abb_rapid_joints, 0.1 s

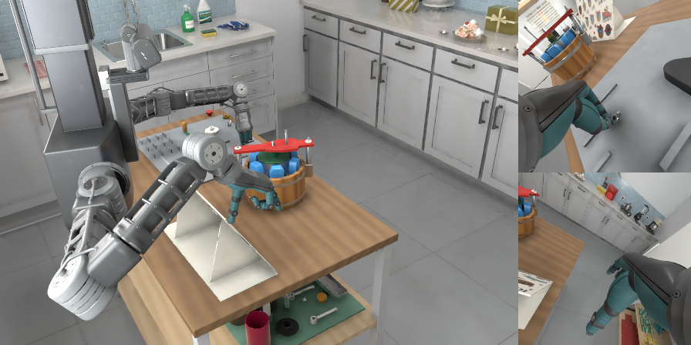R joints 95 96 -59 124 -82 85 -160, 399 -400 345, 0 0 -100, 98 18 0, 72, tips 15 -12 123, 16 105 124, 7 44 75, -10 40 66. L joints 53 66 -52 56 112 -93 -104, 495 539 29, 0 0 -100, -1 100 0, 0, tips 15 -40 124, 16 -53 125, 7 -45 63, -10 -43 55. Torso joints 329. Base. Camera 266 -1372 1035, 13 85 -51, 98 -18 -6
T_ROB_R: MoveAbsJ [94.6,95.8,-58.8,123.5,-82.4,85.1,-160.0], vmax, fine, tool0;
T_ROB_R: g_MoveTo 71.6;
T_ROB_R: Set_thumb [15.1,-12.2,123.0];
T_ROB_R: Set_index [15.6,105.2,123.6];
T_ROB_R: Set_middle [6.6,43.7,74.6];
T_ROB_R: Set_ring [-10.0,40.4,66.1];
T_ROB_L: MoveAbsJ [53.1,65.6,-52.4,56.4,112.4,-93.4,-103.7], vmax, fine, tool0;
T_ROB_L: g_MoveTo 0.0;
T_ROB_L: Set_thumb [14.6,-39.6,123.9];
T_ROB_L: Set_index [16.4,-53.3,125.4];
T_ROB_L: Set_middle [6.6,-44.8,63.0];
T_ROB_L: Set_ring [-9.8,-42.9,55.4];
Set_torso [329.0];
Set_base [0.0,0.0,0.0];

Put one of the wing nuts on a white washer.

T_ROB_R: g_MoveTo 71.4;
T_ROB_R: Set_thumb [14.8,-11.9,122.7];
T_ROB_R: Set_index [15.7,105.4,123.5];
T_ROB_R: Set_middle [6.6,43.8,74.5];
T_ROB_R: Set_ring [-10.0,40.6,65.5];
T_ROB_L: MoveAbsJ [53.4,65.9,-52.2,56.8,112.3,-93.8,-103.3], vmax, fine, tool0;
T_ROB_L: g_MoveTo 0.2;
T_ROB_L: Set_thumb [16.7,-53.2,119.0];
T_ROB_L: Set_index [18.4,-40.3,120.3];
T_ROB_L: Set_ring [-9.8,-42.1,55.9];
Set_base [0.0,0.1,0.0];
